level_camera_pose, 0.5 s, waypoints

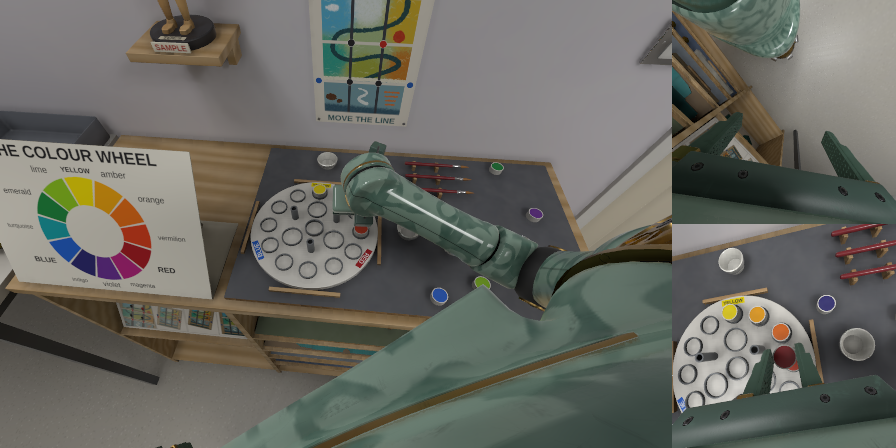R 50 516 397, 0 88 47, 100 1 -2, 30. L -327 721 -56, -3 99 10, -77 4 -63, 110. Base. Head -30 55. Camera 1427, 0 82 57, 100 0 0
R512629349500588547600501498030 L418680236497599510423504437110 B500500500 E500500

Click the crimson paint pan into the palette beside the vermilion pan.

R510634333498588547600501501001 B500499500 E501500
